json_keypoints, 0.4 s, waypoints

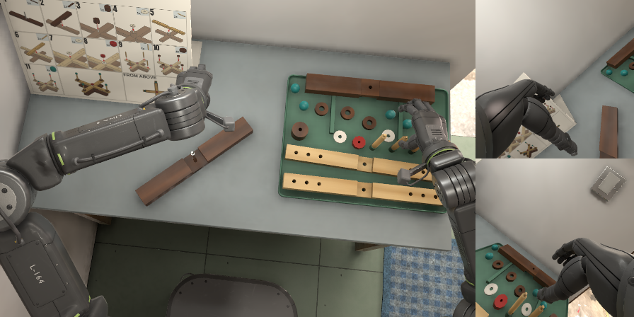R 563 -311 208, 31 18 -93, 94 9 32, 58, tips 13 4 105, 18 74 106, 3 75 105, -10 75 102, -23 76 91. L 559 102 246, 0 0 -100, -100 0 0, 81, tips 13 10 103, 18 -89 104, 3 -90 105, -11 -90 102, -24 -88 86. Base. Camera 222 -8 1130, 25 3 -97, 12 -99 0
{"right": {"points": [526.5, -332.8, 320.4, 526.5, -314.4, 195.6, 599.6, -307.4, 220.8], "thumb": [12.8, 4.4, 104.8], "index": [17.7, 74.3, 105.6], "middle": [3.4, 74.9, 105.3], "ring": [-10.5, 75.2, 102.2], "little": [-22.8, 76.2, 91.3]}, "left": {"points": [559.5, 102.2, 366.2, 509.0, 102.4, 246.3, 609.6, 102.6, 246.2], "thumb": [12.6, 10.3, 103.3], "index": [17.7, -89.1, 104.2], "middle": [3.3, -89.6, 105.2], "ring": [-10.5, -90.1, 102.1], "little": [-23.7, -87.9, 85.7]}, "base": [0.0, 0.0, 0.000]}

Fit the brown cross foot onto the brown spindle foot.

{"right": {"points": [710.3, -317.5, 214.7, 671.7, -316.9, 94.5, 749.8, -316.1, 94.8], "thumb": [12.9, 4.1, 104.8], "index": [17.6, 74.5, 105.6], "middle": [3.4, 75.1, 105.3], "ring": [-10.5, 75.1, 102.2], "little": [-22.7, 76.2, 91.3]}, "left": {"points": [559.4, 103.0, 366.3, 508.9, 103.0, 246.3, 609.5, 103.1, 246.2]}}
